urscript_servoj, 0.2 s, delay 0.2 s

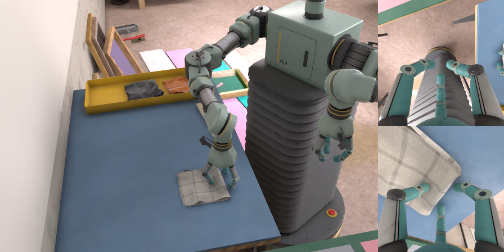R joints 85 -3 -98 68 -122 98 68, 524 82 20, 0 -1 -100, -90 44 0, 56, tips 0 -36 146, 31 18 146, -31 18 146. L joints 117 72 -102 131 -114 117 5, 342 336 190, 0 0 -100, 97 -24 0, 27, tips 0 21 146, 18 -11 147, -19 -11 147. Torso joints 310. Base. Camera 1131 741 961, -46 -63 -62, -78 62 -5
servoj([1.4900, -0.0507, -1.7051, 1.1800, -2.1212, 1.7071, 1.1790]) # right
rq_move(155) # right
set_thumb([0.000, -0.036, 0.146]) # right
set_index([0.031, 0.018, 0.146]) # right
set_middle([-0.031, 0.018, 0.146]) # right
servoj([2.0482, 1.2506, -1.7741, 2.2795, -1.9860, 2.0490, 0.0940]) # left
rq_move(207) # left
set_thumb([0.000, 0.021, 0.146]) # left
set_index([0.018, -0.011, 0.147]) # left
set_middle([-0.019, -0.011, 0.147]) # left
set_torso([0.310])
set_base([0.000, 0.000, 0.0000])

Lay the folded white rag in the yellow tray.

servoj([1.4845, -0.0528, -1.7068, 1.1757, -2.1237, 1.7021, 1.1800]) # right
rq_move(154) # right
set_index([0.019, -0.011, 0.146]) # left
set_middle([-0.018, -0.011, 0.147]) # left
set_base([0.000, 0.000, 0.0001])
